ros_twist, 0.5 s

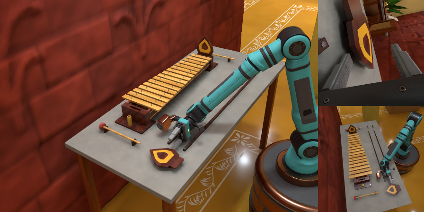R 752 227 809, 50 85 -16, 8 14 99, 67. Base. Camera 644 1367 1800, 11 -82 -56, -99 -10 -5

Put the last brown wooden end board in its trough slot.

twist: {linear: {x: 0.027, y: 0.047, z: -0.002}, angular: {x: -0.10, y: 0.05, z: 0.00}}
gripper: {position: 0.067}
cmd_vel: {linear: {x: 0.000, y: 0.000}, angular: {z: 0.000}}
